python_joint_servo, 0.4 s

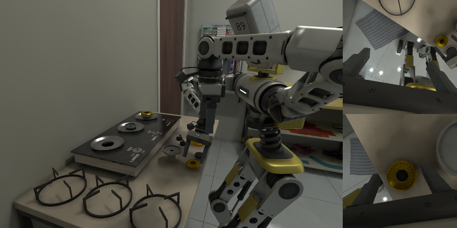R joints 88 19 -117 128 -138 58 71, 310 28 46, 28 37 -88, 80 -59 1, 81. L joints -16 122 41 124 -53 90 -130, 308 260 315, 0 0 -100, 0 -100 0, 110. Torso joints 403. Base. Camera 407 796 517, 1 -95 -32, -100 -2 2
right.servo_j([1.531, 0.339, -2.041, 2.230, -2.406, 1.015, 1.247])
right.gripper.move(0.081)
left.servo_j([-0.271, 2.121, 0.713, 2.165, -0.920, 1.565, -2.277])
left.gripper.move(0.110)
torso.move(0.403)
base.move(0.000, 0.000, 0.000)

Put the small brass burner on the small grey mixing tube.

right.servo_j([1.494, 0.337, -2.057, 2.208, -2.448, 1.008, 1.248])
